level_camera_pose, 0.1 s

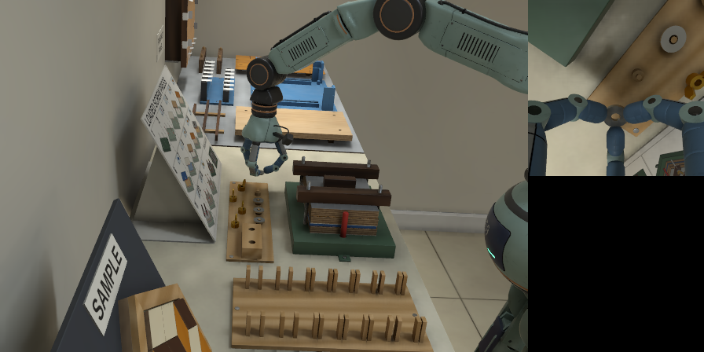R 29 632 1485, -1 100 -2, -98 -1 -18, 18, tips 0 -18 132, 14 9 133, -15 8 132. Base. Camera 671, 3 40 92, 100 -7 0
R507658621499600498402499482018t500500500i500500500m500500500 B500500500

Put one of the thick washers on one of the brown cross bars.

R516648619499600498401498487004t500503499i496496497m505499497
